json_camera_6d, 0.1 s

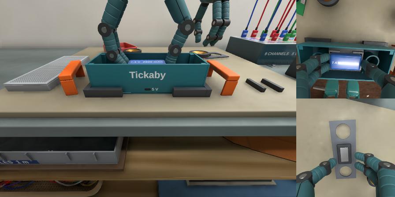R 168 -181 366, 0 83 55, 26 53 -81, 37, tips 0 -27 145, 12 27 147, -12 26 146. L -2 -67 204, 1 83 56, 100 -2 1, 62, tips 0 40 145, 12 -40 146, -12 -40 146. Base. Head 0 33. Camera 117, 0 -83 -55
{"right": {"position": [0.168, -0.181, 0.366], "rotation": [0.967, -0.141, 0.212, 0.255, 0.535, -0.805], "gripper": 0.037, "thumb": [0.000, -0.027, 0.145], "index": [0.012, 0.027, 0.147], "middle": [-0.012, 0.026, 0.146]}, "left": {"position": [-0.002, -0.067, 0.204], "rotation": [-0.015, -0.560, 0.828, 1.000, -0.016, 0.007], "gripper": 0.062, "thumb": [0.000, 0.040, 0.145], "index": [0.012, -0.040, 0.146], "middle": [-0.012, -0.040, 0.146]}, "base": [0.000, 0.000, 0.000], "head": [0.001, 0.584]}

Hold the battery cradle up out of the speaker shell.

{"right": {"position": [0.168, -0.182, 0.365], "rotation": [0.967, -0.141, 0.212, 0.255, 0.535, -0.805], "gripper": 0.061, "thumb": [0.000, -0.040, 0.145], "index": [0.012, 0.038, 0.147], "middle": [-0.012, 0.039, 0.146]}, "left": {"position": [-0.001, -0.092, 0.195], "rotation": [-0.015, -0.561, 0.828, 1.000, -0.018, 0.006], "gripper": 0.047, "thumb": [0.000, 0.020, 0.141], "index": [0.012, -0.025, 0.145], "middle": [-0.012, -0.024, 0.144]}, "base": [0.000, 0.000, 0.000], "head": [0.001, 0.584]}
